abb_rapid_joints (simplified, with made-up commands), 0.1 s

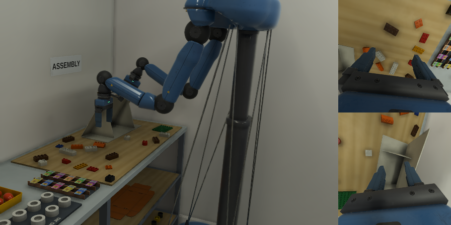R joints -13 15 108 7 -95 81, 577 -72 275, 41 22 -88, 81 35 47, 50. L joints 5 16 98 0 -114 -5, 518 257 205, 0 0 -100, 0 100 0, 94. Torso joints 831. Base. Camera -311 1696 690, 31 -92 -25, -94 -33 6
T_ROB_R: MoveAbsJ [-13.1,14.7,107.7,7.0,-95.3,81.4], v10, fine, tool0;
T_ROB_R: g_MoveTo 49.9;
T_ROB_L: MoveAbsJ [5.4,15.7,97.8,0.0,-113.6,-5.4], v10, fine, tool0;
T_ROB_L: g_MoveTo 94.0;
Set_torso [830.8];
Set_base [0.0,0.0,0.0];

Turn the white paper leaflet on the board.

T_ROB_R: MoveAbsJ [-10.7,17.5,105.4,9.5,-92.1,92.4], v300, fine, tool0;
